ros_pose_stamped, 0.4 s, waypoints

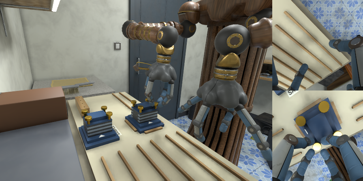R 578 143 131, 8 -7 -99, -95 -32 -5, 31, tips 0 -25 178, 26 0 179, 0 25 178, -25 0 178. L 531 409 115, 0 0 -100, -100 -6 0, 88, tips 0 54 179, 146 0 158, 0 -54 179, -146 0 157. Camera 951 688 391, -42 -85 -31, -90 44 2
right_pose: {position: {x: 0.5780, y: 0.1425, z: 0.1308}, orientation: {x: 0.810, y: -0.584, z: 0.052, w: 0.007}}
right_gripper: {position: 0.0306}
right_thumb: {thumb_x: 0.0000, thumb_y: -0.0250, thumb_z: 0.1784}
right_index: {index_x: 0.0256, index_y: -0.0002, index_z: 0.1788}
right_middle: {middle_x: -0.0004, middle_y: 0.0251, middle_z: 0.1783}
right_ring: {ring_x: -0.0254, ring_y: 0.0002, ring_z: 0.1784}
left_pose: {position: {x: 0.5306, y: 0.4089, z: 0.1147}, orientation: {x: 0.727, y: -0.686, z: 0.002, w: 0.002}}
left_gripper: {position: 0.0883}
left_thumb: {thumb_x: 0.0000, thumb_y: 0.0539, thumb_z: 0.1786}
left_index: {index_x: 0.1459, index_y: 0.0001, index_z: 0.1575}
left_middle: {middle_x: 0.0002, middle_y: -0.0540, middle_z: 0.1786}
left_ring: {ring_x: -0.1457, ring_y: 0.0001, ring_z: 0.1572}

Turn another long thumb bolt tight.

right_pose: {position: {x: 0.5778, y: 0.1426, z: 0.1305}, orientation: {x: 0.972, y: -0.231, z: 0.043, w: 0.024}}
right_gripper: {position: 0.0304}
right_thumb: {thumb_x: 0.0000, thumb_y: -0.0250, thumb_z: 0.1783}
right_index: {index_x: 0.0258, index_y: -0.0002, index_z: 0.1789}
right_middle: {middle_x: 0.0005, middle_y: 0.0249, middle_z: 0.1784}
right_ring: {ring_x: -0.0249, ring_y: 0.0003, ring_z: 0.1786}
left_pose: {position: {x: 0.5310, y: 0.4085, z: 0.1148}, orientation: {x: 0.727, y: -0.686, z: 0.002, w: 0.003}}
left_gripper: {position: 0.0881}
left_thumb: {thumb_x: 0.0000, thumb_y: 0.0536, thumb_z: 0.1787}
left_index: {index_x: 0.1464, index_y: 0.0001, index_z: 0.1571}
left_middle: {middle_x: 0.0002, middle_y: -0.0536, middle_z: 0.1788}
left_ring: {ring_x: -0.1455, ring_y: 0.0001, ring_z: 0.1579}
